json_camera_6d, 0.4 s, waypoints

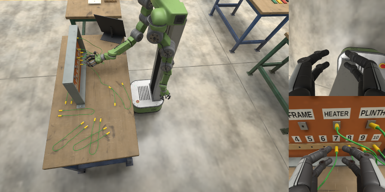R -541 -323 1468, -96 24 13, -15 -87 47, 25, tips 18 -20 147, 18 21 146, -18 21 147, -18 -21 147. L 243 22 1788, 21 54 81, -97 22 10, 40, tips 18 28 147, 18 -28 147, -18 -28 147, -18 28 147. Base. Camera 2112, 8 -49 -87
{"right": {"position": [-0.541, -0.323, 1.468], "rotation": [-0.225, -0.437, -0.871, -0.149, -0.868, 0.474], "gripper": 0.025, "thumb": [0.018, -0.020, 0.147], "index": [0.018, 0.021, 0.146], "middle": [-0.018, 0.021, 0.147], "ring": [-0.018, -0.021, 0.147]}, "left": {"position": [0.243, 0.022, 1.788], "rotation": [0.128, 0.809, -0.573, -0.970, 0.222, 0.098], "gripper": 0.040, "thumb": [0.018, 0.028, 0.147], "index": [0.018, -0.028, 0.147], "middle": [-0.018, -0.028, 0.147], "ring": [-0.018, 0.028, 0.147]}, "base": [0.000, 0.000, 0.000]}

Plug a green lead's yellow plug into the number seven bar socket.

{"right": {"position": [-0.579, -0.313, 1.473], "rotation": [-0.226, -0.437, -0.870, -0.150, -0.867, 0.475], "gripper": 0.021, "thumb": [0.018, -0.019, 0.146], "index": [0.018, 0.019, 0.147], "middle": [-0.018, 0.019, 0.146], "ring": [-0.018, -0.019, 0.146]}, "left": {"position": [0.243, 0.022, 1.788], "rotation": [0.128, 0.809, -0.574, -0.970, 0.222, 0.098], "gripper": 0.040, "thumb": [0.018, 0.028, 0.147], "index": [0.018, -0.028, 0.146], "middle": [-0.018, -0.028, 0.146], "ring": [-0.018, 0.028, 0.146]}, "base": [0.000, 0.000, 0.000]}
